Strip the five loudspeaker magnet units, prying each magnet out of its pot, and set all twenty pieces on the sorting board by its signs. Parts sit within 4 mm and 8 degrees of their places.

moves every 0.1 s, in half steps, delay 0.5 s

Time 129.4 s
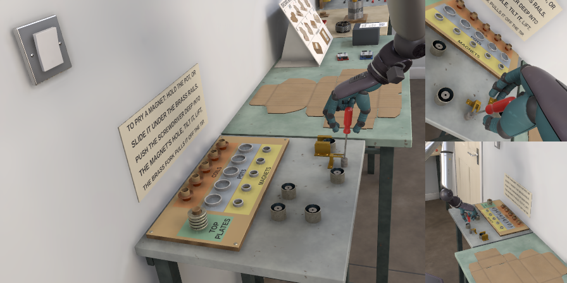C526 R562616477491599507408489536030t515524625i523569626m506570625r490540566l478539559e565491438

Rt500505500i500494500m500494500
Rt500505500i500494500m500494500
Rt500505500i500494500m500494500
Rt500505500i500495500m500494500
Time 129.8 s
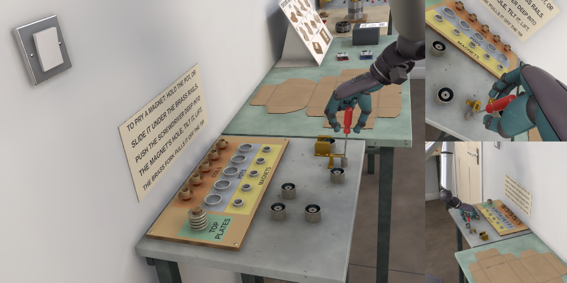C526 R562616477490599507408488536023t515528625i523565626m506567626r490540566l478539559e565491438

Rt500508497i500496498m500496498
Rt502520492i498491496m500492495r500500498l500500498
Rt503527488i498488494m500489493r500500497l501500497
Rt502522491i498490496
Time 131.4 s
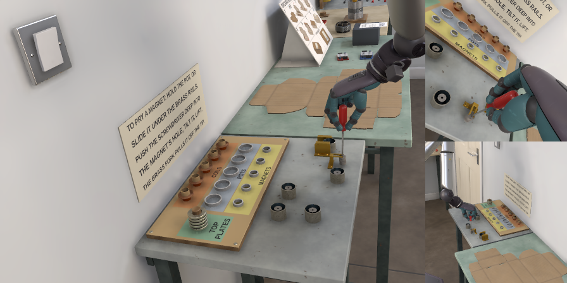C526 R560615479490599507408488536005t515537623i524556625m505559625r490540558l479540553e565490437

Rr500501499
hold
Rt502519492r500501499
Ri498490496m500489494
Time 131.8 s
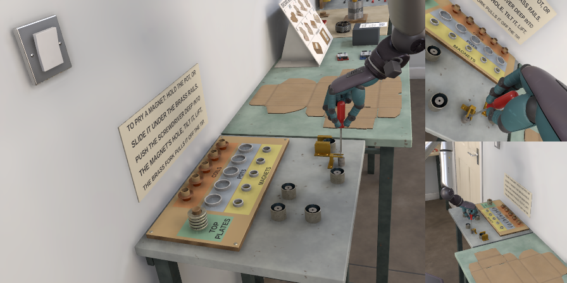C526 R560612479490599507408488536005t515537623i524556625m505559625r490542557l478542551e567487436

hold
R502496499
R501478497t501517493i498491496m501490495
R493462492t501515495i498492497
R469460474t501514495m501491496
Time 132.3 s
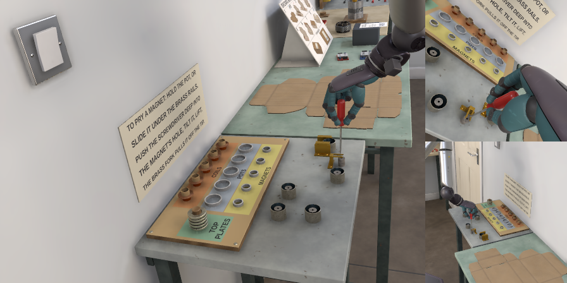C526 R559612479490599507408488536005t515537623i523556625m505559625r490543556l478542551e567487436

R440470456499500498500i498493497m500492496e505466433
R416484437t501514495m500492497
R402492429i498494498
R398496427497500499500
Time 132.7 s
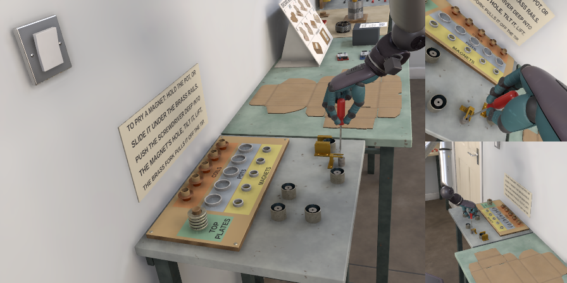C526 R559610479490599508408488536006t515537623i524556625m506560625r490543556l478542551e569484434

R398496427t501513496m500491496
R401496428497498499500
R404496428497498499500e493498435
R416498437
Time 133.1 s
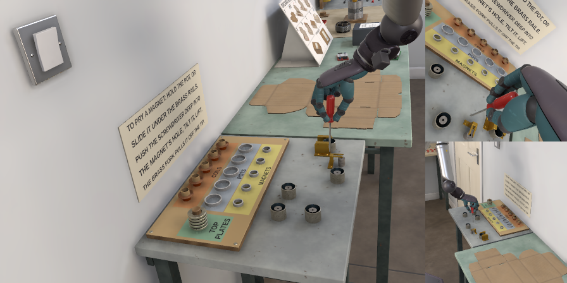C526 R548606471491599507408489536006t515537624i524556625m506560625r490543556l478542551e569479423

R433498451
R459498468
hold
hold
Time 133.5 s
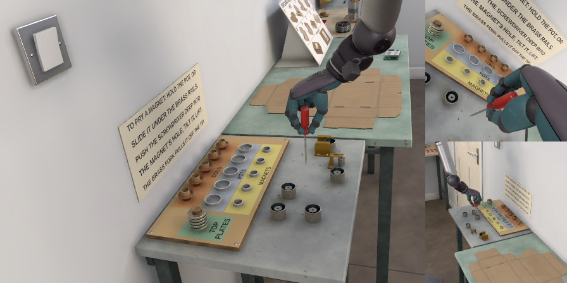C526 R531606459491599505407490536006t515536624i523556625m506560625r490543556l478542551e568478412

hold
hold
hold
hold
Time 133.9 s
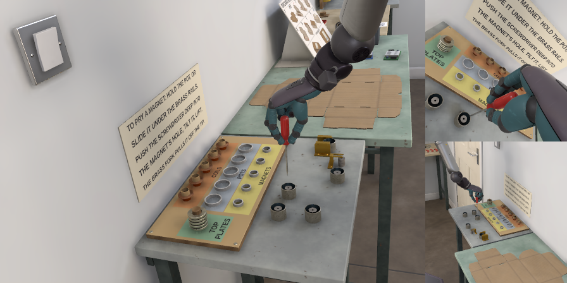C526 R522605452492600505407490536006t515536624i523556625m506560625r490543556l478542551e567478406

R505498504
hold
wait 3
R505502509494500501500
R506506515488500502500
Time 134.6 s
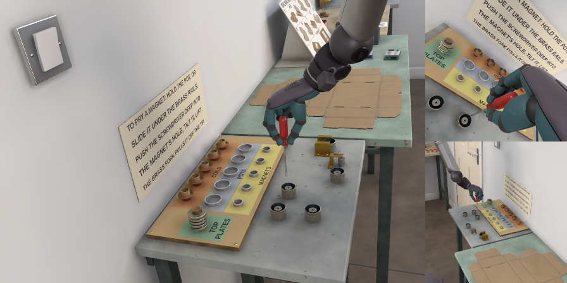C526 R522605452491599505407490536006t515536624i523556625m506560625r490543556l478542551e567478406

R509512527479500507500
R511518535471500510500
R513524543466500513500
R515526547461500513500
R515526542466500513500
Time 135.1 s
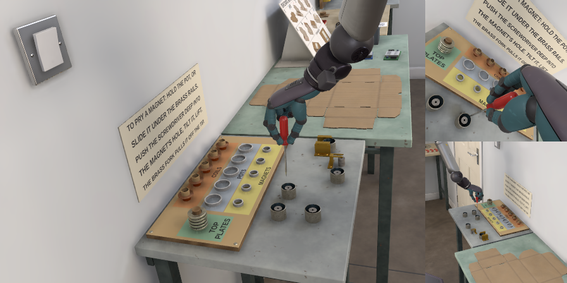C526 R523606453491600503407491536006t515536624i523556625m506560625r490543556l478542551e568478409

R513522534469500511500
R509518525477500508500
R508514518482500505500
R506508510489500504500t502513496
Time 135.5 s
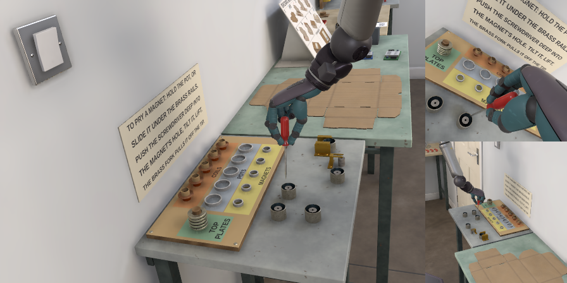C526 R524609459485598486408492538006t515536624i523556625m506560625r490543556l478542551e568481425

R504504507
hold
hold
hold
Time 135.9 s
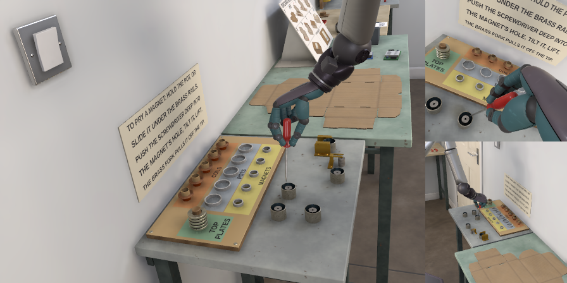C526 R525613463481594472408493539006t515536624i523556625m506560625r490543556l478542551e568486437

R500502488500498496500
R500506479500498493500
R500506479500498493500
R501504486
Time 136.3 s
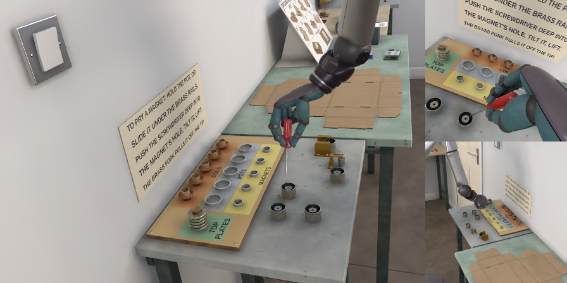C526 R525613464480593469408493539006t515536624i523556625m506560625r490543556l478542551e568487439

R501504495501500497500
R502506499
R502506503
R503504505
R505500509
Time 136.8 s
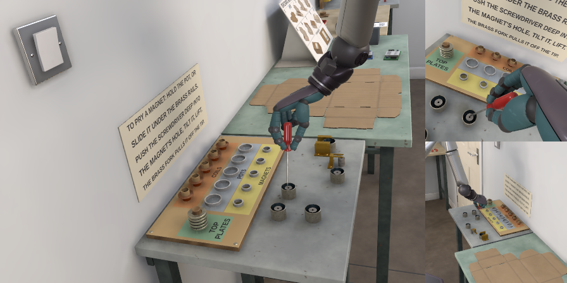C526 R525614461483594469408496538006t515536624i523556625m506560625r490543556l478542551e568487437

R505500509
R505498504504500500500
R501498497508500498500
R497496486518500495500
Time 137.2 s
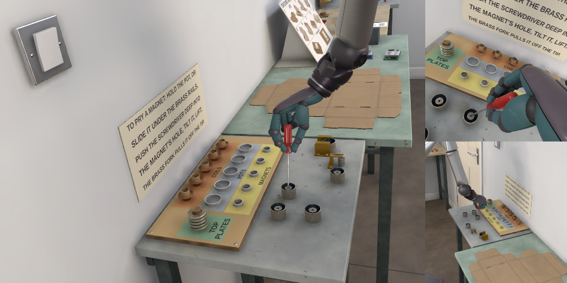C526 R525615461484594469408497538006t515536624i523556625m506560625r490543556l478542551e567488437

R493494476527500491500e483484434
R492494466535500489500
R490494458540500489500
R490498455541500488500
